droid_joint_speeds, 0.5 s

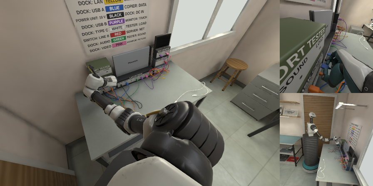R joints 33 9 63 -39 -86 121, 561 -453 914, 43 -25 -87, -43 -90 4, 5, tips 18 33 107, 18 60 108, 7 45 62, -10 43 56, -22 42 51. Torso joints 396. Base. Head -56 48. Camera 40 -69 1496, 36 -55 -75, -83 -56 1

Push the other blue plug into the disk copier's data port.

[0.07, 0.01, -0.11, 0.00, 0.03, 0.01, 1.00, 0.000, 0.000, 0.000, 0.000, 0.000, 0.000, 0.000, 0.000, 0.000, 0.000, 0.000, 0.000, 0.000, 0.000, 0.000, 0.000, 0.000, 0.000, 0.000, 0.00, 0.00]
